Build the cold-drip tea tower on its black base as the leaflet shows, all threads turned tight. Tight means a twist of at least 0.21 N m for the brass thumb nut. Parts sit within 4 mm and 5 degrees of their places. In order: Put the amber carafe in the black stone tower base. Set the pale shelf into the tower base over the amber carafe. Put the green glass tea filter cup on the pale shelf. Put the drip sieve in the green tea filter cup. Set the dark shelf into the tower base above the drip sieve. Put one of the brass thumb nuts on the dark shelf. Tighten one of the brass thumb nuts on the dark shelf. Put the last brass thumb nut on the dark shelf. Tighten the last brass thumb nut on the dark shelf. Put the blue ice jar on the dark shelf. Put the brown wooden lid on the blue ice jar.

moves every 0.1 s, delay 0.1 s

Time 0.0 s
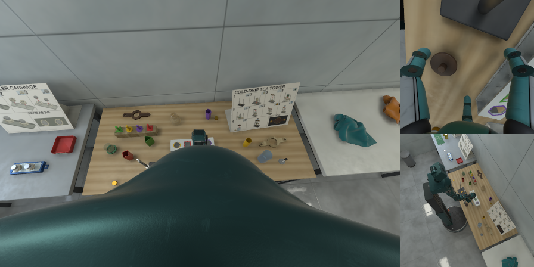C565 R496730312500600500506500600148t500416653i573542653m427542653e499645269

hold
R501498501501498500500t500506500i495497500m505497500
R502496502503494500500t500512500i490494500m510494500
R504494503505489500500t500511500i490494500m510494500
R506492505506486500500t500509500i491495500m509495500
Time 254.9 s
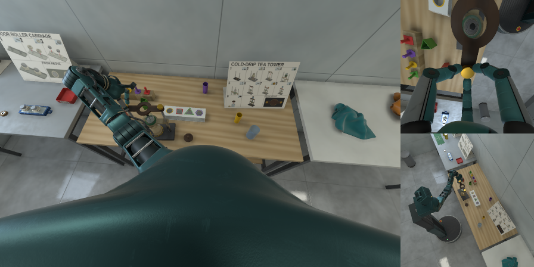C565 R408650360500600500462500407026t500479653i518511653m481511652e448608299

Rt500500499m504498500
Rt500508497i488493495m509495496
Rt500517491i476486487m520489488
Rt500521489i473484483m523487484
Rm523487484
R500499500500507500500t500523488i471483480m526485482
R500499500500516500500t500525486i468481476m529484479
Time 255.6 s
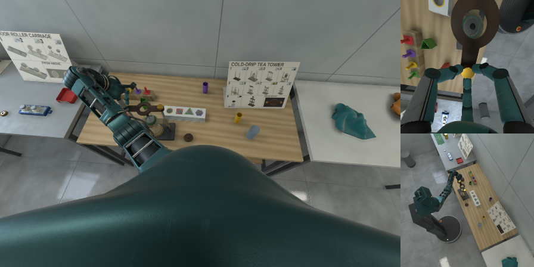C565 R408650360500600500462500407021t500482652i517510653m484509652e448608299

R500499500500521500500t500526484i466480474m531483477
R500499499500523500500
R500499499500524500500t500525485
R499499499501524500500
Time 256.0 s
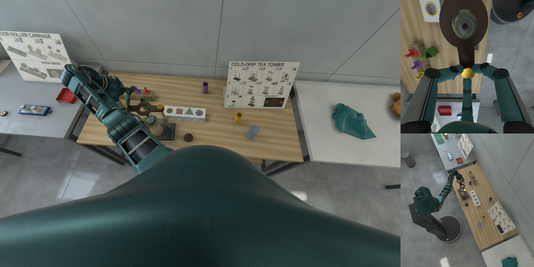C565 R408650360500600500440500420021t500482651i517510653m484509652e445602301

R499499499500523500500
R499500500500523500500
R500500500500517500500
hold
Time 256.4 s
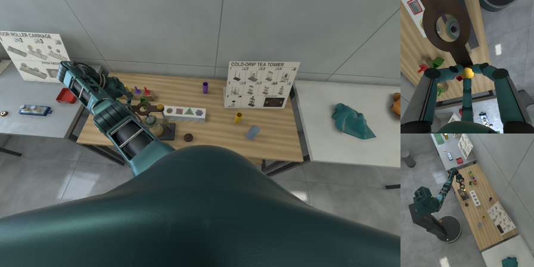C565 R408650360501600500417501444020t500482652i517510653m484509651e441591305

R499499499500503501500
hold
hold
R498500498500500500500t500521488i468481477m529485480
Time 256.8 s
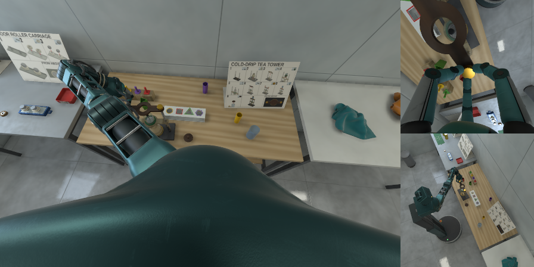C565 R408650360500600500414500450020t500484651i518510653m484509651e441588305

R498500498500499500500t500510496i484491492m514493493
R498499498500499500500t500499500i500500501m500500501
R499500498500498500500t500499500i501500500m499500500
Rt500499499m499501499
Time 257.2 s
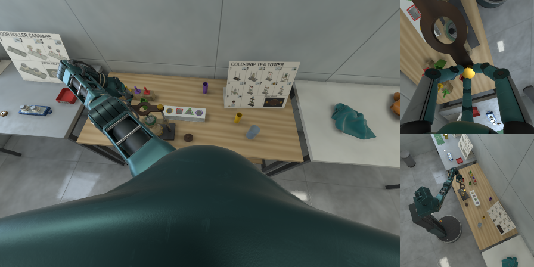C565 R408650360500600500414501449023t500482652i519511653m483510652e441589305

R499501499500496500500t500499499i501501499m499501499
R499500499500484500500t500498499i503502499m497502499
R500500499500471500500t500492500i507504499m493504500
R501500499500463500500t500490501i505503500m494503501
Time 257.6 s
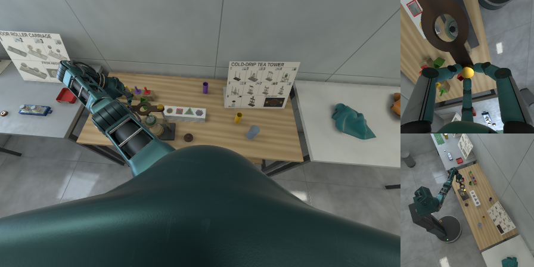C565 R408650360500600500420500440028t500479651i521512653m481511651e442594304

R501500500500460500500t500493501
R501500501500470500500t500498501m498501501
R501500500500486500500
hold
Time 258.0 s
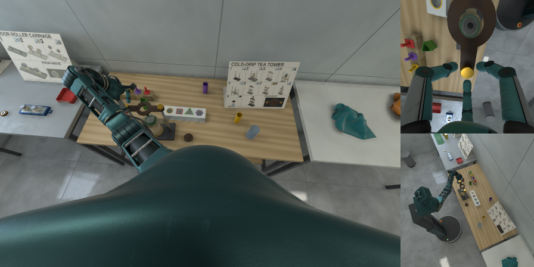C565 R408650360500600500460500408042t500470652i526515653m476514652e447608300

Rt500501500i498499500m501499500
Rt500505500i495497500m504497500
Rt500505500
Rt500505500i495497500m504497500
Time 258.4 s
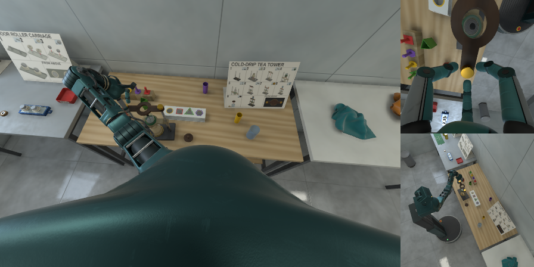C565 R408650360500600500462500407038t500472653i524514653m476514653e448609299

Rt500505500i495497500m504497500
Rt500505500i495497500m504497500
Rt500505500i495497500m505497500
Rt500501500i499499499m505497500
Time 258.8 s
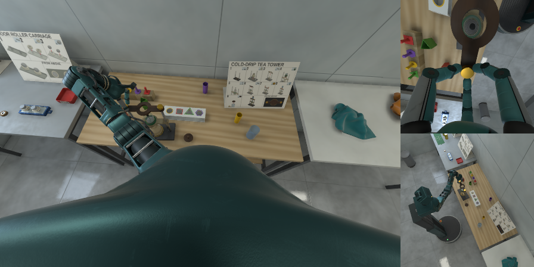C565 R408650360500600500462500407026t500479653i518511653m482511653e448609299

Rt500508496i489494494m510494495
Rt500518491i477486485m522488486
Rt500520489i474485483m524486483
R500500500500507500500t500520490
R500499500500516500500t500522488i471483480m526485481
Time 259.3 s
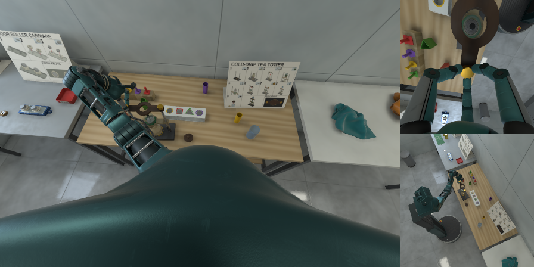C565 R408650360500600500462500407021t500481652i517510652m484509652e448609299

R500499500500521500500t500524486i469482477m529483478
R500499500500523500500t500526485i467481475m531482476
R500499500500524500500
R500499500500524500500m530483478
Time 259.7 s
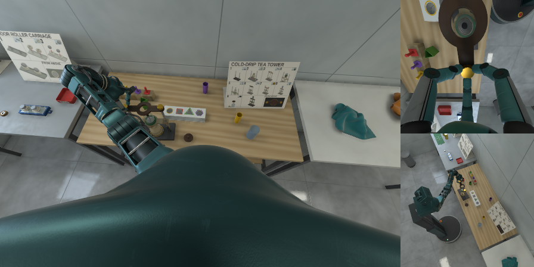C565 R408650360500600500440500420021t500481652i517510652m485509651e445603301

R500499500500523500500
R500499500500523500500
R500499500500517500500
hold
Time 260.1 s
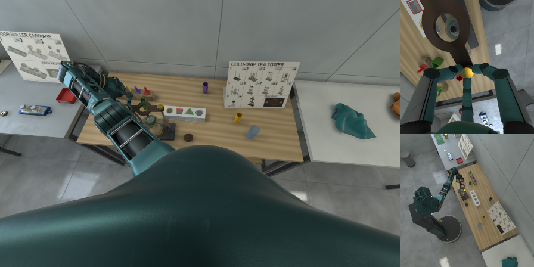C565 R408650360500600500417500444021t500481652i517510652m485509651e441591305

hold
hold
Rt500525486i470482478m525486482
Rt500512495i485491492m512493493
Rt500499500i500500501m500500501
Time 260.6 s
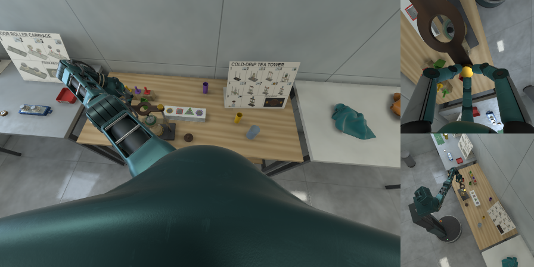C565 R408650360500600500414500449021t500480652i517510652m486508651e441587306

Ri501500500m499500500
R502500499500501500500t500499500i501501500m499501500
Rt500499500i501501499m499500499
Rt500497499i503502499m498501499
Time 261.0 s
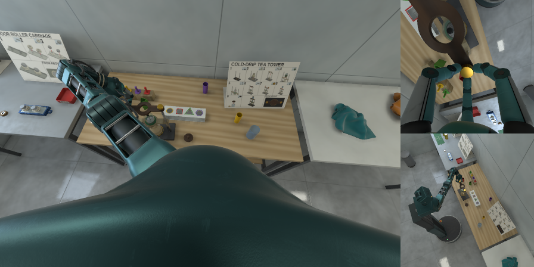C565 R408650360500600500413500450026t500477653i519511653m483510652e441588306

Rt500491500i507504500m491505500
Rt500493500m490506500
Rt500496500m493504500
Rm497502501
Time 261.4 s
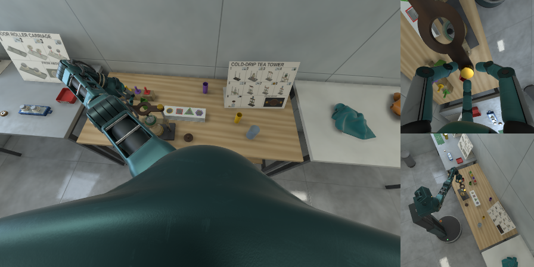C565 R408650360500600500413500450042t500470652i525514653m475515652e441588306

Rm500500501
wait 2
R500492500
R501483501t500497501i503502500m498501500
R503476502500499500500t500492501i508504500m493504500
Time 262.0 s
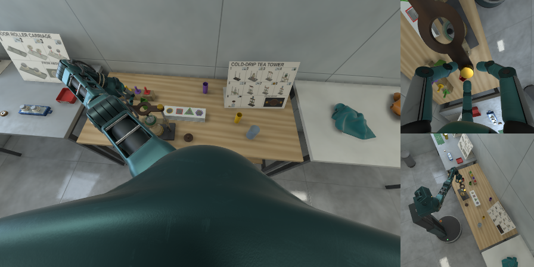C565 R408649360500600500413500450044t500470652i526515653m474515653e441588306

R508474504500498500500t500487500i512507500m488507500
R522478511500497500500
R536484517500495500500
R547490519500495500500t500498500
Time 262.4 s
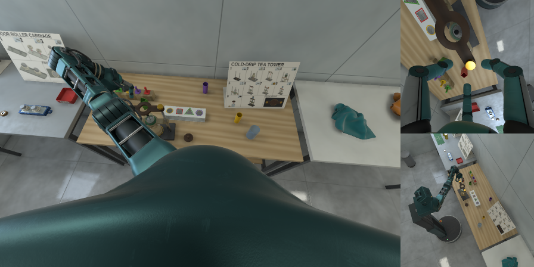C565 R412639362500600501415500448067t500458653i536521653m464521653e443592307

R551493518500495500500
R553497515499496499500
R553500512500496499500
R552503510
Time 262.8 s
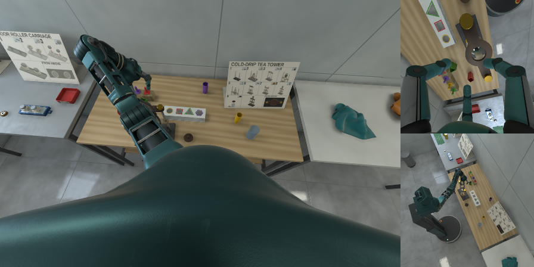C565 R432636369500600500419500442072t500456653i538522653m462522653e455603310

R553505509500498500500
R553506507
R554508505
R553509504500501499500
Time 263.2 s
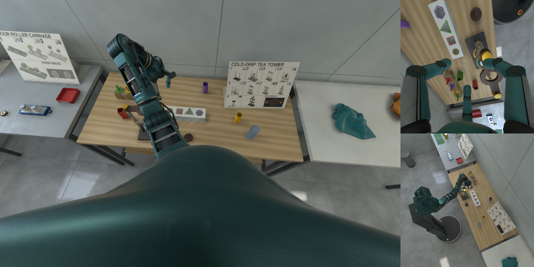C565 R455637373500600500421500439072t500456653i538522653m462522653e468612311

R553510502
R552512500500502500500
R552513499500503500500
R552514498500504500500
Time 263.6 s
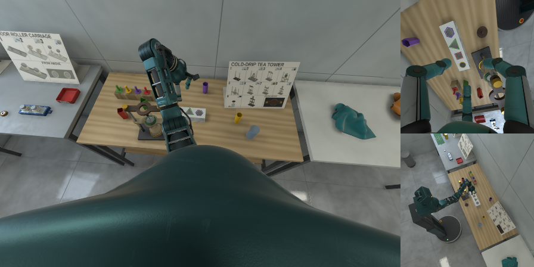C565 R477642374500600500420500440072t500456653i538522653m462522653e480619310

R551515496500504500500
R551516495500505499500
R551516494500506499500
R551517493500506500500
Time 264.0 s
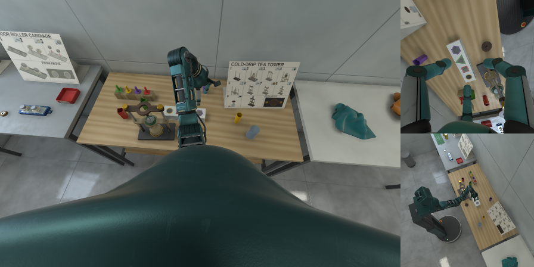C565 R499648373500600500416500446072t500456653i538522653m462522653e492625307

R550518492500507500500
R549519491500508499500
R549520490500508499500
R548520490501508500500
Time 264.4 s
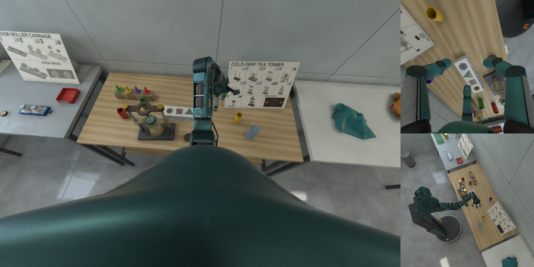C565 R520656369500600500411500454072t500456653i538522653m462522653e502629303

R548521489501509500500
R548521488500510499500
R547522486500511499500
R546522486500511500500
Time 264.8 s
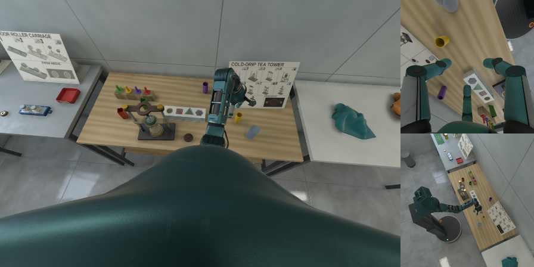C565 R541665365500600500406500466072t500456653i538522653m462522653e511631299

R546523485500511500500
R546523485500512499500
R545524484500512499500
R541522484500512499500
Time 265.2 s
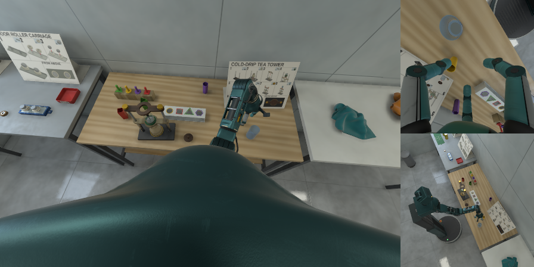C565 R561674358499600500402499483072t500456653i538522653m462522653e519631296

R536520485500511499500
R529516488500509499500
R522513490501507500500
R512507494501504500500
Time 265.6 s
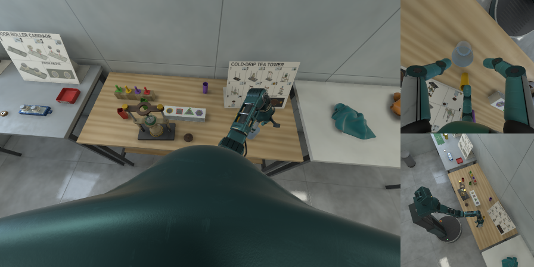C565 R576683352500600500400500498072t500456653i538522653m462522653e526630295

R504503498
hold
hold
hold
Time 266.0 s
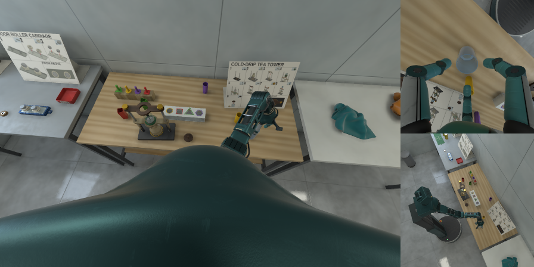C565 R579685351500600501400500502072t500456653i538522653m462522653e527629295

hold
R499511501
R499523502
R499532502
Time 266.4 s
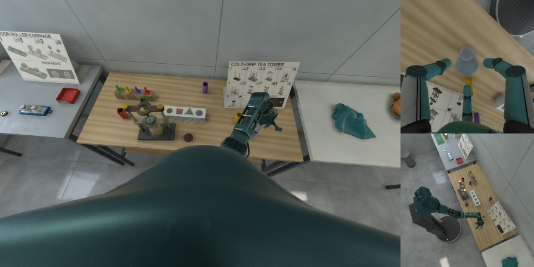C565 R579688351500600500400500502072t500456653i538522653m462522653e527629295

R500534502
R500530501
R500524500500500499500
R500518500
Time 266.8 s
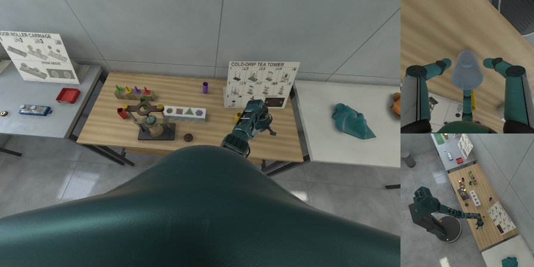C565 R579701351500600500400500502072t500456653i538522653m462522653e528628297

R500514500
R501507500
R500503500
R500501500
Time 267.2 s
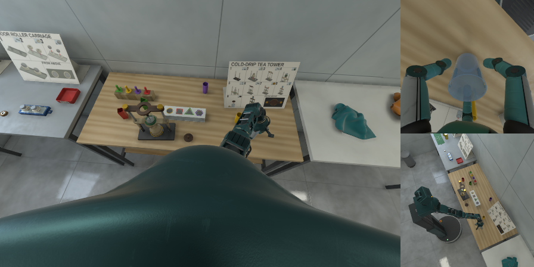C565 R579706351500600500400500502072t500456653i538522653m462522653e529626299

hold
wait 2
Rt500503500i497498500m503498500
Rt500505500i495497500m505497500
Rt500505500
